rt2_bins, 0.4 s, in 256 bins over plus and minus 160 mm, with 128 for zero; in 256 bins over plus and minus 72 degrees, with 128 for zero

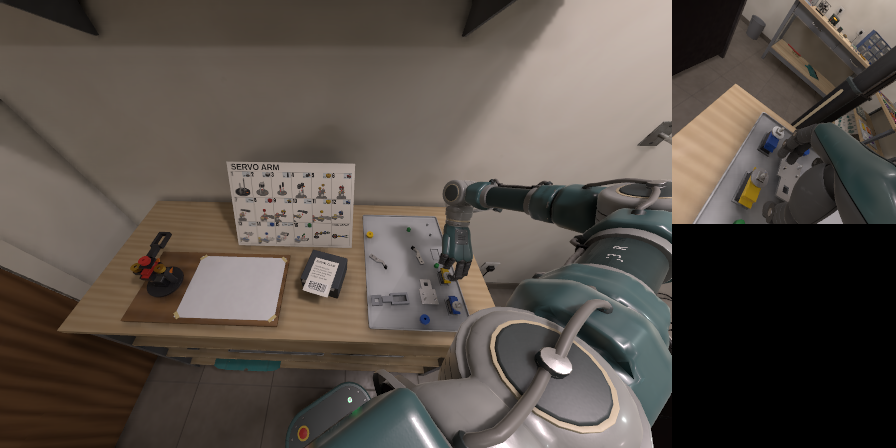R 247 -507 94, -3 3 -100, -84 53 4, 54, tips 15 13 125, 23 81 125, 6 82 126, -10 40 66, -22 39 60. Base. Head -29 50. Camera 119 -44 694, 56 -31 -77, -49 -87 0

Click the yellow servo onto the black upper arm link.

0 125 123 117 127 129 130 112 128 128 128 128 128 128 128 128 128 128 128 128 128 128 128 128 128 128 128 128
